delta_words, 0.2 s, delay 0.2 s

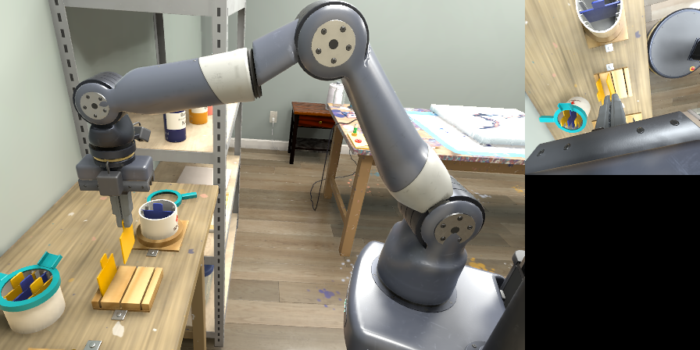R -229 375 500, 0 100 0, 100 0 7, 1. Camera 536, 3 47 88, 100 -6 0

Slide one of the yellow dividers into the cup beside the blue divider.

R right 5 up 26 away 68 ccw 33 close 1
